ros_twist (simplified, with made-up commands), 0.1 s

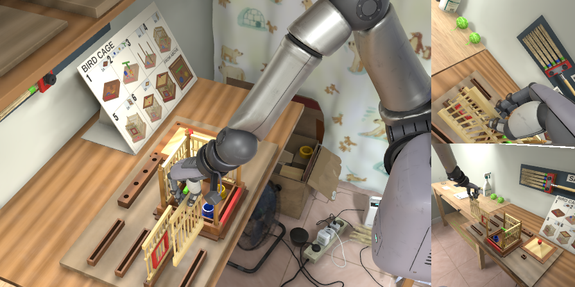R 473 -53 273, 1 0 -100, 97 -25 1, 3, tips 13 30 105, 20 46 106, 6 46 105, -8 28 55. Base. Camera 278 583 1019, 15 -73 -67, -98 -21 0

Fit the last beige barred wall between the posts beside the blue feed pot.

twist: {linear: {x: 0.016, y: -0.058, z: 0.045}, angular: {x: -0.01, y: 0.02, z: -0.68}}
gripper: {position: 0.000}
thumb: {thumb_x: 0.000, thumb_y: 0.000, thumb_z: 0.000}
index: {index_x: 0.000, index_y: 0.000, index_z: 0.000}
middle: {middle_x: 0.000, middle_y: 0.000, middle_z: 0.000}
ring: {ring_x: 0.000, ring_y: 0.000, ring_z: 0.000}
cmd_vel: {linear: {x: 0.000, y: 0.000}, angular: {z: 0.00}}
